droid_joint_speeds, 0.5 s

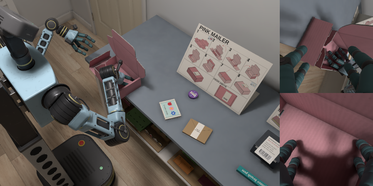R joints 26 25 -52 117 20 -83 124, 456 -27 825, 47 23 -85, 44 -90 0, 104, tips 19 -60 131, 19 60 131, -19 61 131, -19 -60 131. L joints -6 13 23 134 65 -98 139, 412 216 936, 47 -64 -61, 38 -48 79, 74, tips 18 47 135, 19 -43 136, -19 -42 135, -19 43 135. Torso joints 665. Base. Camera -56 -857 1981, 36 48 -80, 76 -65 -4

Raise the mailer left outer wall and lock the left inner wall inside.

[0.00, 0.00, 0.00, 0.00, 0.00, 0.00, 0.00, 0.07, 0.000, 0.000, 0.000, 0.000, 0.000, 0.000, 0.000, 0.000, 0.000, 0.000, 0.000, 0.000, -0.48, -0.32, 0.11, -0.11, 0.45, 0.06, -0.81, 0.05, 0.000, 0.002, -0.001, 0.000, 0.002, 0.000, 0.000, 0.000, 0.000, 0.000, -0.003, 0.001, 0.000, 0.000, 0.000, 0.000]
